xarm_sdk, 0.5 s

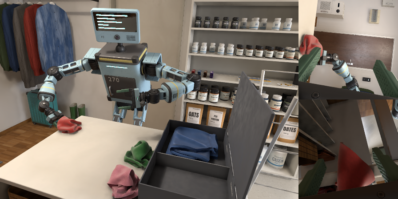R 426 -296 767, -1 79 -62, -100 -2 -1, 79. L 470 175 1056, 42 -90 -10, -10 -15 98, 90. Base. Camera 1453 667 1467, -90 -28 -35, -31 95 4
right.set_servo_cartesian([425.7, -296.5, 767.3, -179.5, 52.0, -88.7])
right.set_gripper_position(612)
left.set_servo_cartesian([470.1, 174.6, 1056.4, 95.7, -8.6, 24.4])
left.set_gripper_position(696)
base.move(0.0, 0.0, 0.0)

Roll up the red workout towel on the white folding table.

right.set_servo_cartesian([426.0, -272.6, 753.5, -179.5, 54.5, -89.3])
left.set_servo_cartesian([470.0, 174.6, 1056.3, 95.7, -8.6, 24.4])
base.move(0.0, -0.1, 0.0)
